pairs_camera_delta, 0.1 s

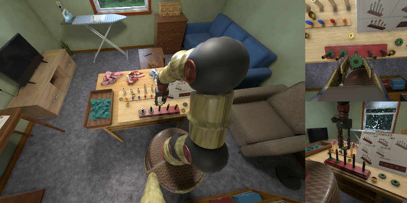R 65 7 849, 0 52 85, 99 -10 6, 51. Camera 926, 0 -52 -85

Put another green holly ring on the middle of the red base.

position x=+0 y=+18 z=+28 grip=-10
